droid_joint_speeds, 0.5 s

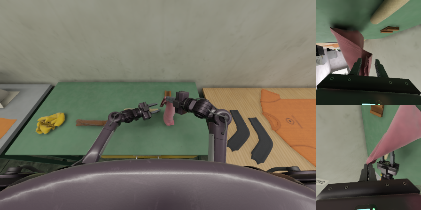R joints -6 -4 9 121 -69 -42 -40, 491 -61 1161, 63 62 -47, -60 0 -80, 2. L joints 5 14 -14 80 -50 3 -11, 522 5 1021, 46 -86 -24, 88 41 24, 40. Torso joints 944. Base. Head 0 56. Camera 125 1 1643, 56 0 -83, 0 -100 0

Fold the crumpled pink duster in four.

[0.00, 0.00, 0.00, 0.00, 0.00, 0.00, 0.00, 0.98, 0.12, -0.11, -0.10, -0.18, 0.09, -0.02, -0.07, 0.64, 0.000, 0.000, 0.000, 0.000, 0.00, 0.00]
